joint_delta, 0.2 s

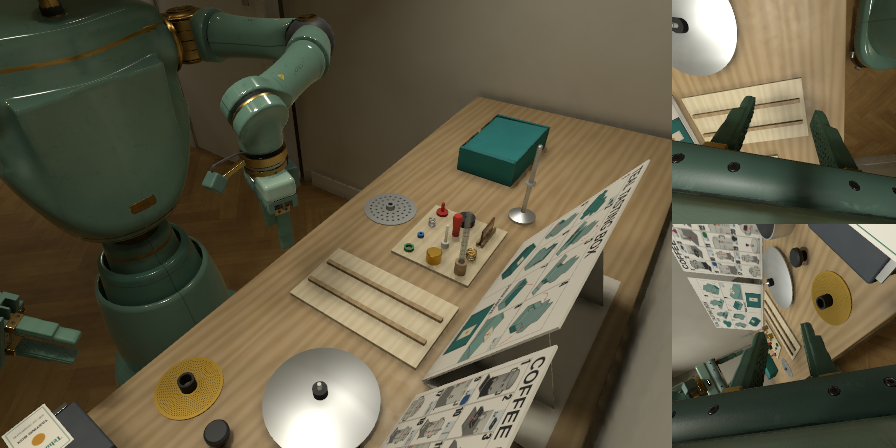R joints 77 88 -93 128 -113 7 -91, 476 -264 166, 64 61 -47, -33 -33 -88, 36. L joints 105 20 -92 86 126 -107 -10, 551 70 202, 3 -1 -100, -94 33 -3, 60. Torso joints 240. Base. Camera 1023 -255 666, -55 54 -63, 73 68 -6

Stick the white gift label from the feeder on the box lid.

R438556464474522307553499 B500500500
